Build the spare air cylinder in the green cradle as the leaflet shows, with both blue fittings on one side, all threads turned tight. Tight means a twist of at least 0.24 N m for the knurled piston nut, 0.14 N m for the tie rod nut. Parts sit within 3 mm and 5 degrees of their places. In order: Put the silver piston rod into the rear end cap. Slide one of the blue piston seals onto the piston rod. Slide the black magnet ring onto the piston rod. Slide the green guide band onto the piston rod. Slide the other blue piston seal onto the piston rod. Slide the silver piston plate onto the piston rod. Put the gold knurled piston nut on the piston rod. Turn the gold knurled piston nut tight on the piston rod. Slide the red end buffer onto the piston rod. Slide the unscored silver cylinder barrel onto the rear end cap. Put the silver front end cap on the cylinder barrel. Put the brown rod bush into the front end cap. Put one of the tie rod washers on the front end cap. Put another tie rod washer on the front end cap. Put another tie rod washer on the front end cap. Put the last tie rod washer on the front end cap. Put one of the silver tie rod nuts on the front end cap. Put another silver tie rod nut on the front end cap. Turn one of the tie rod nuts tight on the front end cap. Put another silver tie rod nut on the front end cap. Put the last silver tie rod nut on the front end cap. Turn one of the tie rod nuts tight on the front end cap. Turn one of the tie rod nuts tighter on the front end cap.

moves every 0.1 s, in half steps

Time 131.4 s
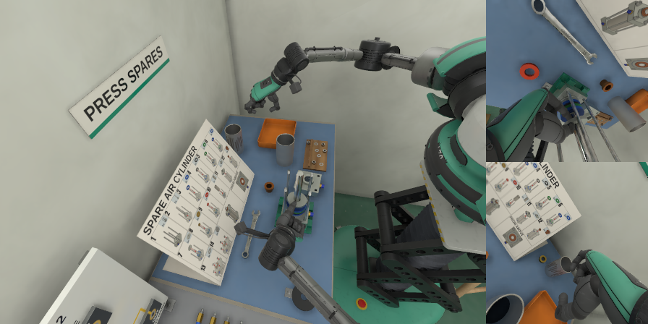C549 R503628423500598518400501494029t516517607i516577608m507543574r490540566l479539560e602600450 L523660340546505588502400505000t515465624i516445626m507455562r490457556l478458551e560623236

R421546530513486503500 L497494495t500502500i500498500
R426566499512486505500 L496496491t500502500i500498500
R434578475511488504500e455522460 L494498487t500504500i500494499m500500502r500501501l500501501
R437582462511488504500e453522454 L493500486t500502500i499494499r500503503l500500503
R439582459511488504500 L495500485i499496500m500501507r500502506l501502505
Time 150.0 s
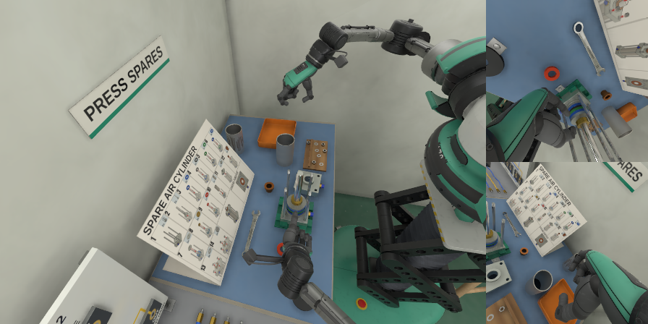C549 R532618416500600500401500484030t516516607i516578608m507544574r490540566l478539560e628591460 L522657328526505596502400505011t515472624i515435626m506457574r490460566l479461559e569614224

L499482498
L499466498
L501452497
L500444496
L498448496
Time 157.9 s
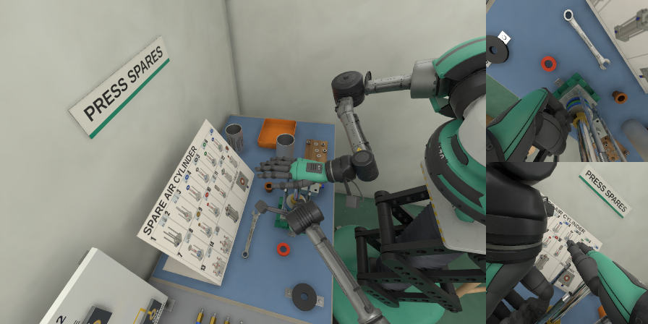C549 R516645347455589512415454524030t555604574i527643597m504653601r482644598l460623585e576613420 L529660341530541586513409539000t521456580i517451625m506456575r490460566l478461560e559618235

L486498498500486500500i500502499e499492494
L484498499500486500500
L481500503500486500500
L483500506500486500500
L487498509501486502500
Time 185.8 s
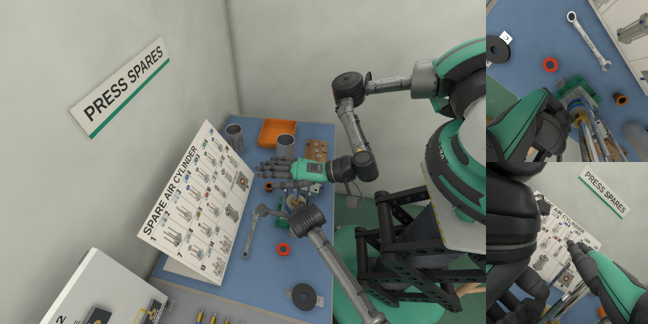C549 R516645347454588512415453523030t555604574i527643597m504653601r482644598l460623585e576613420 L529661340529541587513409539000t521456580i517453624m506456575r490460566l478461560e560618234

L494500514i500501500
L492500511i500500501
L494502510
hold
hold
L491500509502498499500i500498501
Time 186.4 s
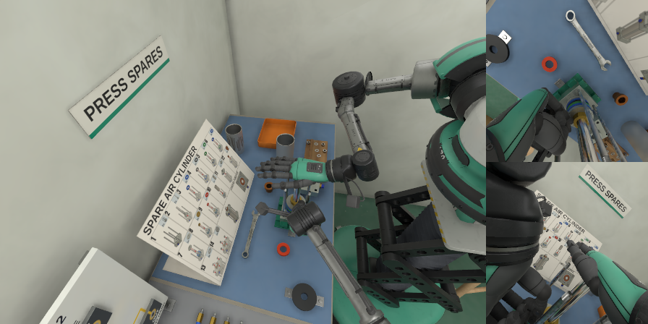C549 R516645347455589512415454523030t555604574i527643597m504653601r482644598l460623585e576613420 L529661341529541586513409539000t521456580i517454624m506456575r490460566l478461560e559619235

L488500508502496499500
Li500498501
L488502508501496502500i500498501
hold
hold
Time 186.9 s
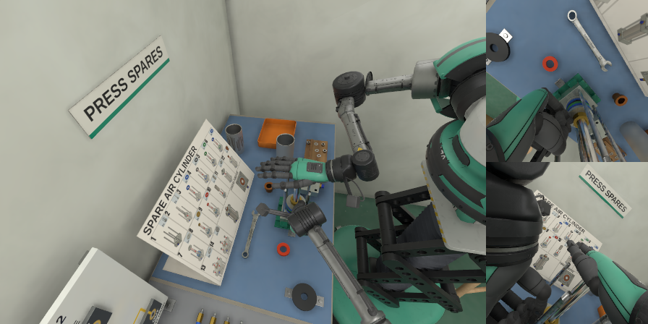C549 R516645347455589512414454523030t555604574i527643597m504653601r482644598l460623585e576613420 L529661340527541587512409539000t521456580i517453624m506456575r490460566l478461560e559619234

L496500500500504500500
L501500493500506500500
L497502481500500500500
R499524503 L487502470500492500500i500501500
R497516504 L483500462500490500500e515476472
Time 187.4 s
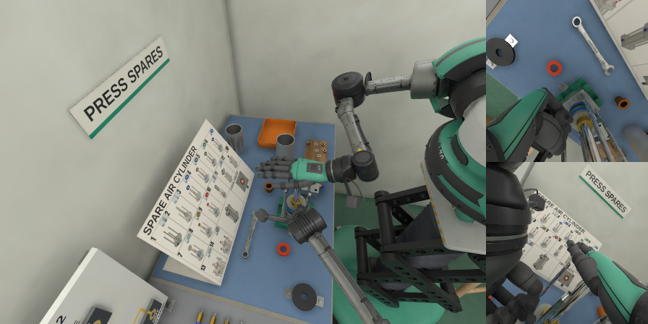C549 R516645347455589513414454523030t555604574i527643597m504653601r482644598l460623585e576613420 L528661336526541587512409539000t521456580i517451625m506456575r490460566l478461560e561617232

R497504504 L481498458500492500500
R499484503e497488504 L482484460
R499462503e495478503 L489468465500498500500
R499434503e493472499 L496452479500498500500
R501418502e491468500 L499444494
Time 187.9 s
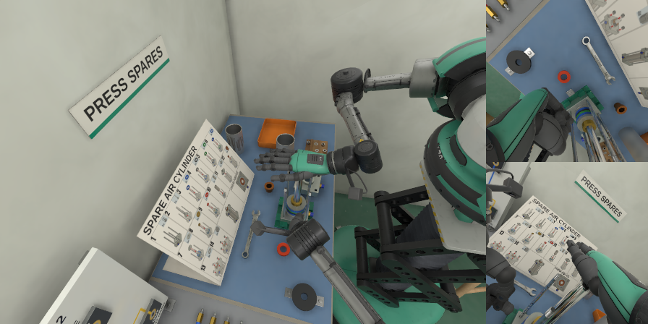C549 R516635348455588513415453523030t555604574i527643597m504653601r482644598l460623585e575610420 L524653327523541588510409539000t521456580i518453624m506456575r490460566l478461560e565610225

R502426499e490470498 L500448500
R500446500e492476497 L501460502
R500472500 L500478500
R500492500
R500498500
hold
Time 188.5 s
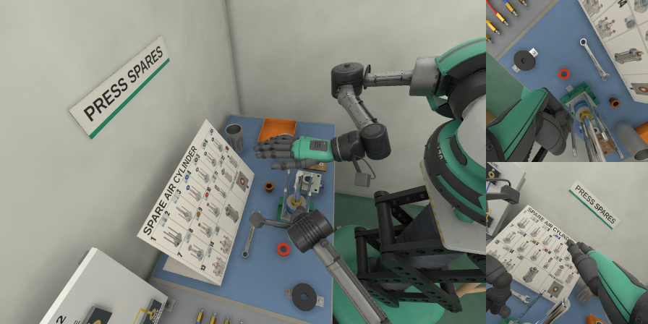C549 R516625348455588512415453523030t555604574i527643597m504653601r482644598l460623585e573604420 L524646327523541588510409539000t521456580i518453624m506456575r490460566l478461560e564608225

R502500504
R504496516
R506492530
R513486547 L501500502
R517482561501500502500
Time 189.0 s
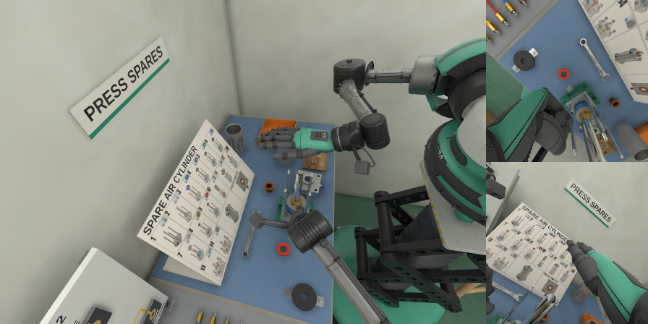C549 R518623356454588512415453523030t555604574i527643597m504653601r482644598l460623585e577604426 L524646327523541588510409539000t521456580i518453624m506456575r490460566l478461560e564608225

R520482566e541486560
R518484563
R514486551
R509490536
R504494518
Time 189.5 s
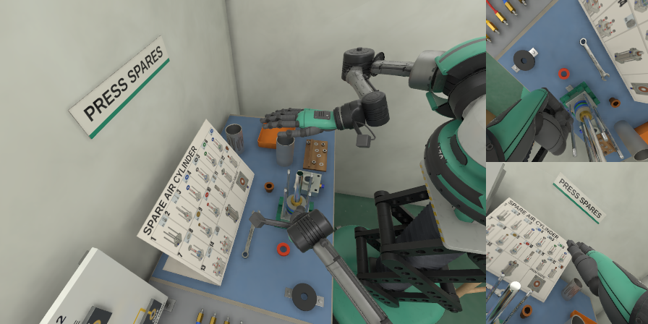C549 R522619369454588512415452523030t555604574i527643597m504653601r482644598l460623585e587602439 L524646327523541588510409539000t521456580i518453624m506456575r490460566l478461560e564608225

hold
hold
hold
Rt511493505i498496506m500492508r500499501
Rt523468521i494484516m499453524r501480515l501492507
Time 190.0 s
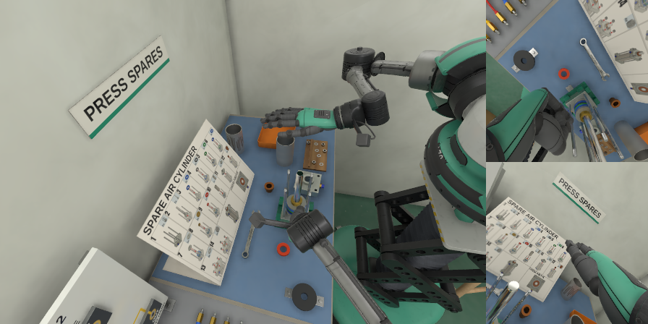C549 R522619369454588513415453523030t562599577i526641600m504648607r482643599l460623585e588602439 L524646327523541588510409539000t521456580i518453624m506456575r490460566l478461560e564608225

Rt514438539i491476520m500408508r504428519l505460519 L500500500
Rt479415545i491469520m502406468r507402484l515426502
Rt441415529i494477512m503443450r506426454l517429468
Rr504469455l505459459
Rt468472498l506491472
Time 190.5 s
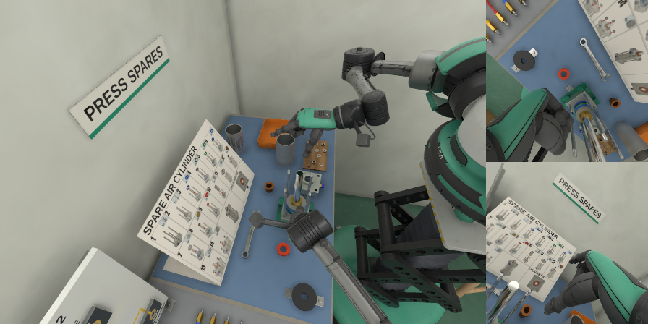C549 R522619369454588513415453523067t522493625i515606623m506544576r490540572l477538565e588602439 L524646327523541588510409539000t521456580i518453624m506456575r490460566l478461560e564608225

Rm500499497r500499493l504500493
Rt495497499r500500495l502501497
Rm500500499
hold
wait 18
Lt500499507i498490503
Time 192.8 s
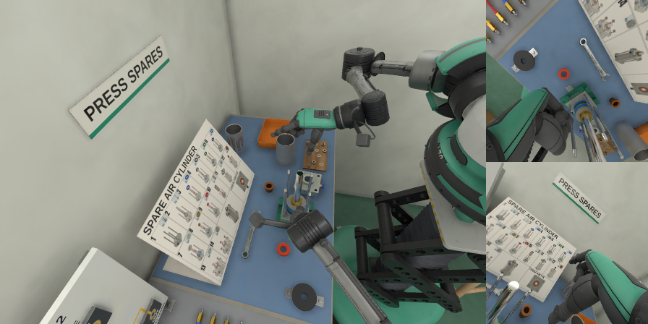C549 R522619369454588513415453523072t515488623i515606623m506544574r490540566l479539560e588602439 L524646327523541588510409539000t521456580i518453624m506456575r490460566l478461560e564608225

Lt498507527i497472505
Lt496530541i497456502
Lt495553533i499453497l501500500
Lt497547516i501468495
Li501485496
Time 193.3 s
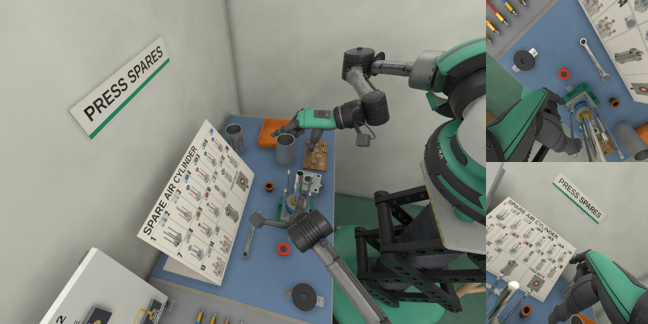C549 R522619369454588513415453523072t515488623i515606623m506544574r490540566l479539560e588602439 L524646327523541588510409539060t516502625i515399625m506456575r490460566l478461560e564608225

Lt499510498
hold
hold
hold
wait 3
R500500500489504492500t500505501i500488502 L496492497498508505500t500495501i500512502
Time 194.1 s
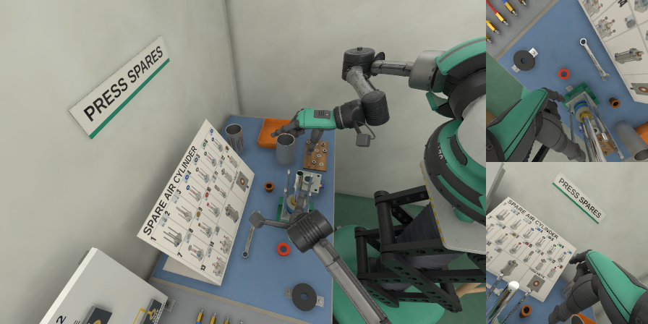C549 R522619369455588512415453524072t515488623i515605624m506544574r490540566l479539560e588602439 L524646327524541588511409540071t515512623i515395624m506456575r490460566l479462560e564608225

R498504501479510484500t500510501i500483502 L490486494496516511500t500490501i500517499
R498508501467518474500t500512501i500484501 L480494487491530522500t500488501i500516495
R498508501456522466500t500513500i500488500e496514493 L473506482487544533500t500489499i500512488
R498510501451524464500t500512500i500488500 L470508479487550538500t500489493i500507489
R499510503451526464500t500512500i500488500 L471504479486552538500t500488485i500504492
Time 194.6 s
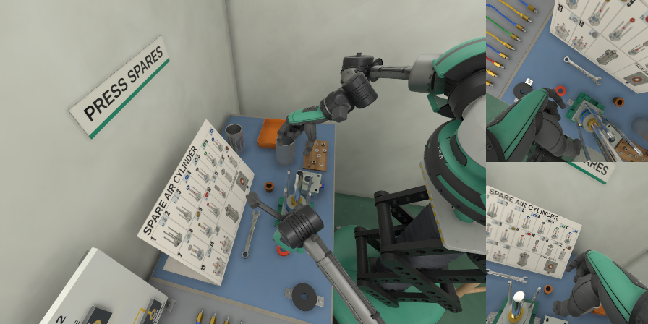C549 R523621368477596486414487549043t515505624i515583625m506544574r490540566l479539560e587606438 L519646323538555575543418538042t515495623i515419614m506456575r490460566l479462560e561608227

R501512502450526462500t500512500i500488500 L477510485484552539500t501490488i500501499
R501514502450524462500t500511500i500488500 L485522492486552538500t500496500i501505497m500500498r500500499l500499499
R501514502450524462500t500509500i500495500 L491530496486552538500t499501501i500502497m500500499r500500501l500499500
R501514502450524462500t500509500i500495500e514528502 L495536498486550538500t499501498i499499500r500500501
R501516502450524462500t501500500e520528504 L496538500487550540500t500497496i500500502r500500499l501500499
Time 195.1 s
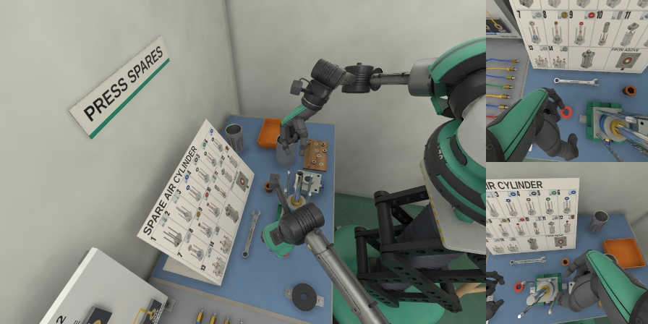C549 R524625367503580439435548560019t515523625i515568626m506544574r490540566l479539560e590614437 L515655319543580541585449511033t515487612i515421611m506456573r490460566l478461560e560609229

R504516503450526462500t501504499i501491498m500500499r500500499l500500498 L497538499487552540500t500494497i500503501m500500497r500500497l501500497
R504518503451526464500t500503500i500499500m500500501r500501500l500500499 L497536499486552538500
R504520500451524464500t500504500i500498500m500500501 L500538500484552539500m500500497r500500497l501500497
R504518498448524463500t500508499i500494499m500500498r500500498l500500499 L500540500487552540500t500499499i500501499m500500497r500500497
R505518497448526463500t499500500i500501500m500500499r500500501l500500501 L499540498486550538500m500500497r500500497l501500498
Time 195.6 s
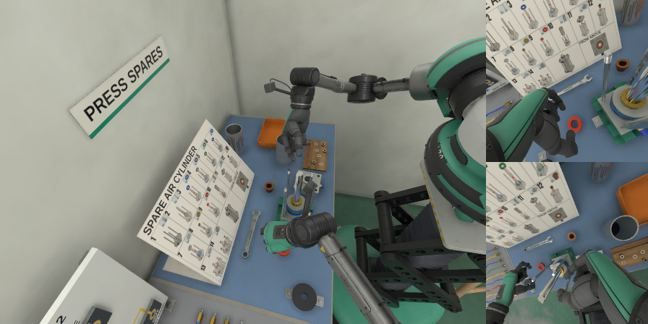C549 R525629365505539408472589536009t515528624i516561625m506544573r490540565l478539559e597625437 L513666318522597512594482470025t515481610i516425610m506456569r490460562l479461556e563611227

R507518496451524464500t499500500m500500501r500500501 L501538497486550538500m500500497r500500497l500500498
R507518496454522467500t500498501i499506501 L501538497488546535500t500505500i500496500m500500506r500500505l500500504
R505514497464518473500m500500501 L501536497492534524500t500502500i500499500m500500505r500499504l500500504
R504510498475512481500 L500532500496518513500t500499499i500502499m500500501r500498500l500499500
R502504499487506491500 L500518500499508507500m500500497r500500497l500500497
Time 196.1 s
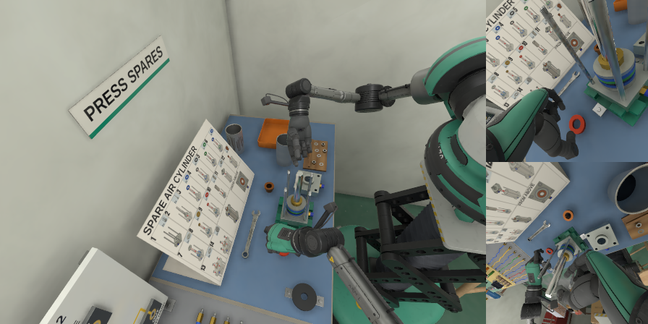C549 R526631364494506400500600506014t515526625i515567626m506544575r490541566l478539560e605634435 L513676317501600500582500442027t515482609i516425609m506456571r490459563l479460557e566612225

L500506500499502503500m500500497r500500497l501500498
R500500500500500500500 Lt501503499i500496499m500500504r500501503l500501503
R500500500 Lr500500505l500501504
Lt500503499r500499503
Lr500500502
L500502500
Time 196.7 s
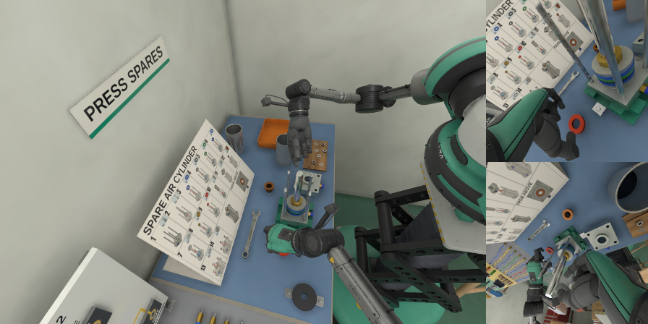C549 R526631364494505400500600505014t515526625i515567626m506544575r490541566l478539560e605635435 L512676317500600500582500442031t516485608i516422608m506457574r490460566l479461559e566612225

L502514499e497498499
L503526496
L501532497
L502532499
L502528499
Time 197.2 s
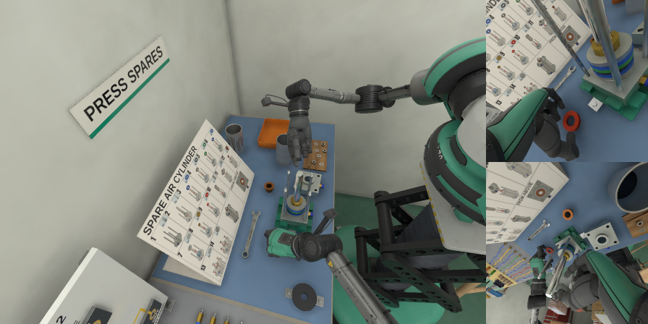C549 R526631364494505400500600505014t515526625i515567626m506544575r490541566l478539560e605635435 L513683317500600500582500442031t516485608i516421608m506457574r490460566l479461559e566614226

L502522499
L502514499
hold
hold
Lt501498499i500503499
Lt501496499i500505500
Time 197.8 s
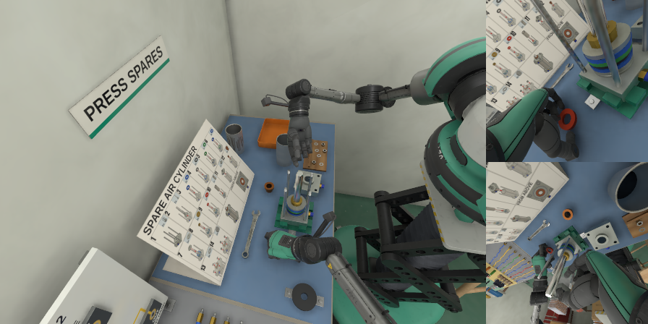C549 R526631364494505400500600505014t515526625i515567626m506544575r490541566l478539560e605635435 L513685316500600500582500442029t516484607i516423607m506457574r490460566l479461559e566615226

Lt501496499
Lt501495500i501505500
Lt501496500i501505500
Li500505500
Lt500501500i500501500
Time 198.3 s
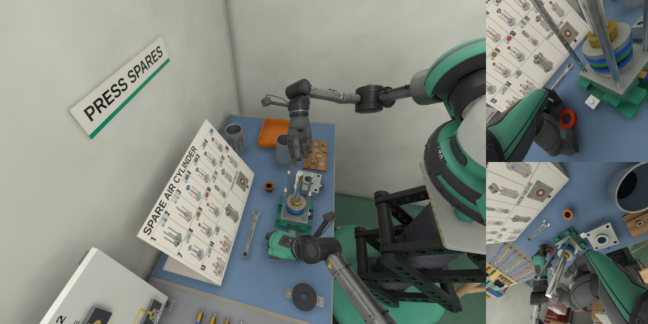C549 R526631364494505400500600505014t515526625i515567626m506544575r490541566l478539560e605635435 L513686317500600500582500442022t517479607i517427607m506457574r490460566l479461559e566615226

Lt499498499i500503499m500500498r500499498l500499499
Lt500495498i501506498m500500497r500500497l501500497
Lt500493498i501507498m500500497l501499497
Li501508498m500500497r500500497
Lt501495499i501506499m500500497r500500497l501500498
